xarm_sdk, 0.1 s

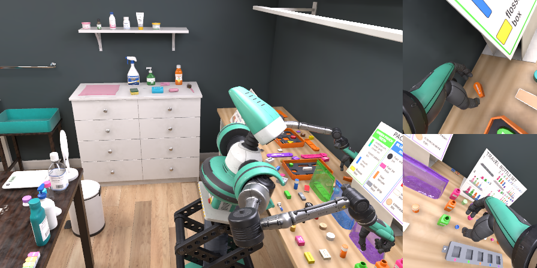R 387 -503 201, -1 1 -100, 99 -14 -1, 35, tips 15 21 124, 24 72 126, 6 72 126, -10 40 66, -21 40 59. L 731 173 64, 0 0 -100, -83 55 0, 60, tips 15 -9 124, 24 -84 125, 6 -84 126, -10 -40 66, -22 -39 60. Base. Camera -267 -1211 953, 11 90 -42, 99 -12 2
right.set_servo_cartesian([386.9, -503.2, 201.4, -179.6, -0.3, 82.1])
right.set_gripper_position(313)
right.move_thumb(14.9, 21.5, 123.9)
right.move_index(23.8, 71.8, 125.5)
right.move_middle(5.9, 71.8, 125.5)
right.move_ring(-9.8, 40.2, 66.4)
right.move_little(-21.1, 39.5, 59.4)
left.set_servo_cartesian([731.0, 173.5, 64.1, -179.8, -0.1, -123.5])
left.set_gripper_position(529)
left.move_thumb(14.9, -9.5, 124.5)
left.move_index(24.1, -84.2, 125.4)
left.move_middle(6.2, -84.2, 125.6)
left.move_ring(-9.7, -40.2, 66.0)
left.move_little(-21.5, -38.9, 59.7)
base.move(0.0, 0.0, 0.0)

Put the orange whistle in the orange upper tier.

right.set_servo_cartesian([386.9, -503.2, 201.3, -179.6, -0.3, 82.1])
right.set_gripper_position(308)
right.move_thumb(14.8, 21.6, 123.9)
right.move_ring(-9.8, 40.4, 65.9)
right.move_little(-21.7, 39.5, 59.6)
left.set_servo_cartesian([731.2, 173.4, 42.9, -179.8, -0.1, -122.6])
left.set_gripper_position(543)
left.move_thumb(15.0, -8.5, 124.5)
left.move_index(24.1, -84.8, 125.4)
left.move_middle(6.2, -85.0, 125.6)
left.move_ring(-9.8, -40.4, 65.8)
left.move_little(-21.3, -38.9, 59.7)
